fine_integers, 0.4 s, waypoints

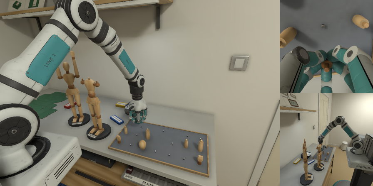R 562 -184 90, 0 0 -100, 95 32 0, 12, tips 0 -12 146, 13 -4 146, 9 12 147, -9 12 146, -13 -5 147. Camera -141 -408 600, 88 26 -41, 26 -96 -4
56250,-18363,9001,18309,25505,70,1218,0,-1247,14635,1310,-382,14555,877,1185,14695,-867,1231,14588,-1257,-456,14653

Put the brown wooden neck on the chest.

55182,-12574,22754,17236,26218,-26,19,0,-147,13978,-8,52,13749,-175,-165,13717,-10,79,13750,248,136,13681
